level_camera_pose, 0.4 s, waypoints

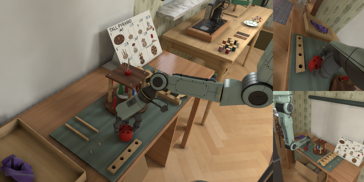R 17 764 686, -2 100 0, -95 -2 -30, 32, tips 19 23 149, 19 95 150, 8 52 83, -13 48 74. Base. Camera 821, 5 62 78, 100 -8 0
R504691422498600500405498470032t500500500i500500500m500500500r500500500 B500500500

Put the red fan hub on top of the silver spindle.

R501676430498600500401498488017t501511498i501488499m500500494r500501495
